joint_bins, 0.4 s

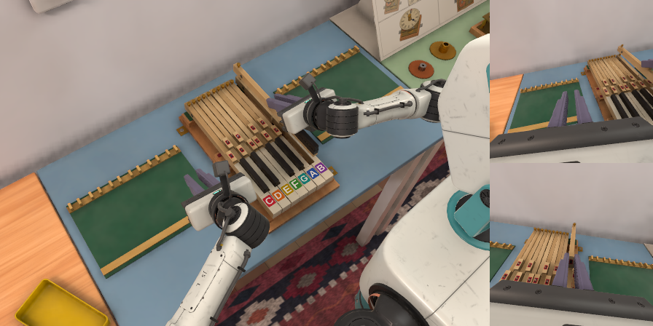R joints 62 20 -66 111 14 -99 -110, 583 -67 994, 81 -6 -59, -8 -100 1, 13. L joints 68 68 -65 138 41 -73 -116, 511 225 1029, 80 -11 -60, -14 -99 0, 17. Torso joints 354. Base. Camera 72 448 1870, 41 -33 -85, -63 -78 0

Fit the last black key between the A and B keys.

127 124 125 124 125 129 130 0 126 138 129 131 130 135 126 33 128 128 128 128
